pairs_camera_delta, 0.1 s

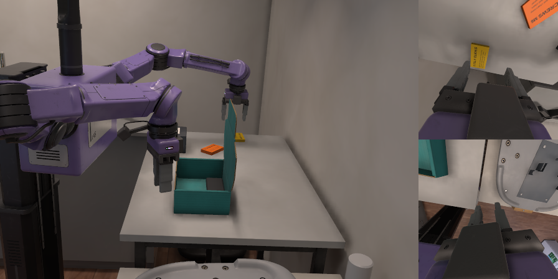R -112 106 1000, -3 95 32, 41 31 -86, 30. L 105 -97 1794, -8 88 47, -99 -3 -11, 79. Base. Camera 603, 6 -94 -33

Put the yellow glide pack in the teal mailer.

R: position x=+0 y=+0 z=+0 rotation rx=+0.0 ry=+0.0 rz=+0.1 | L: position x=+20 y=+9 z=+45 rotation rx=+1.0 ry=+0.4 rz=-0.3 | base forward=+0 left=+0 turn_left=+0.0
